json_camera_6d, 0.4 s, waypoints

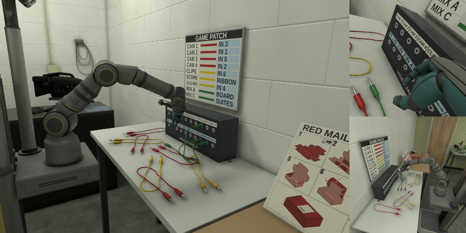R 0 44 1196, -25 89 38, 41 -26 87, 17, tips 13 19 104, 13 60 106, 5 36 62. Base. Camera 459, 1 -97 -24
{"arm": {"position": [0.000, 0.044, 1.196], "rotation": [-0.876, -0.378, 0.301, 0.413, -0.261, 0.873], "gripper": 0.017, "thumb": [0.013, 0.019, 0.104], "index": [0.013, 0.060, 0.106], "middle": [0.005, 0.036, 0.062]}, "base": [0.000, 0.000, 0.000]}

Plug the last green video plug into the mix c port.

{"arm": {"position": [-0.003, 0.099, 1.218], "rotation": [-0.533, -0.714, 0.455, 0.749, -0.148, 0.645], "gripper": 0.017, "thumb": [0.013, 0.019, 0.105], "index": [0.013, 0.060, 0.106], "middle": [0.005, 0.036, 0.062]}, "base": [0.000, 0.000, 0.000]}
